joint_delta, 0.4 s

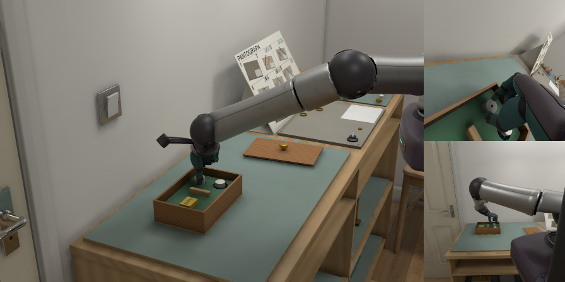R joints -49 79 -51 61 7 59 97, 660 127 76, 4 -14 -99, 32 -94 15, 12, tips 15 28 124, 15 66 125, 7 45 63, -10 43 56, -22 42 50. Torso joints 798. Base. Camera 266 1434 768, 24 -88 -40, -97 -26 -2

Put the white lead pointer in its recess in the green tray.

R545460545515534472444488t499508498i501492498m500500500r500500500l500500500 B500500500
